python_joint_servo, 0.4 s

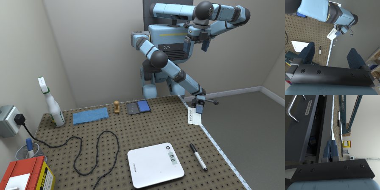R joints 92 -2 -130 85 -149 102 45, 666 -39 15, 84 -51 -17, 14 -9 99, 0. L joints 120 -1 -94 68 -61 97 -111, 573 -103 387, 0 0 -100, 0 100 0, 94. Torso joints 279. Camera 1247 -561 651, -78 21 -59, 25 97 2
right.servo_j([1.610, -0.034, -2.271, 1.492, -2.599, 1.789, 0.783])
right.gripper.move(0.000)
left.servo_j([2.087, -0.011, -1.643, 1.182, -1.063, 1.695, -1.935])
left.gripper.move(0.094)
torso.move(0.279)

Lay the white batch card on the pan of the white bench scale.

right.servo_j([1.666, 0.006, -2.220, 1.540, -2.548, 1.760, 0.734])
left.servo_j([2.088, -0.011, -1.643, 1.184, -1.063, 1.694, -1.934])
